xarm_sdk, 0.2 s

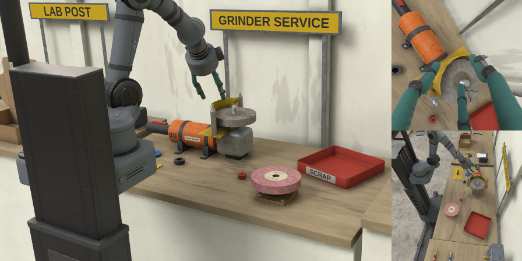R 621 23 248, 57 12 -81, 79 18 58, 70. Camera -927 -972 753, 77 54 -33, 55 -83 -6
arm.set_servo_cartesian([620.8, 23.3, 247.9, 144.2, 0.4, 102.7])
arm.set_gripper_position(467)

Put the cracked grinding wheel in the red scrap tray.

arm.set_servo_cartesian([631.2, -13.1, 251.9, 136.8, -0.1, 102.7])
